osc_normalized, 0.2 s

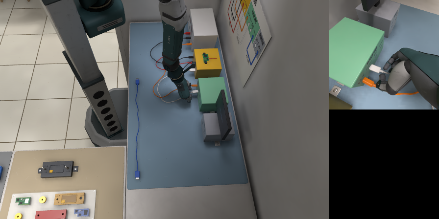R 301 -400 31, 58 11 -81, -44 -79 -42, 8, tips 17 31 106, 18 63 108, 6 44 74. Base. Camera -171 -873 1076, 26 39 -88, 85 -53 1

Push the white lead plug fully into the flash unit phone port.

[0.004, -0.007, -0.003, 0.000, 0.000, 0.000, 0.84, 0.000, 0.000, 0.000, 0.000, 0.000, 0.000, 0.000, 0.000, 0.000, 0.000, 0.000, 0.000]
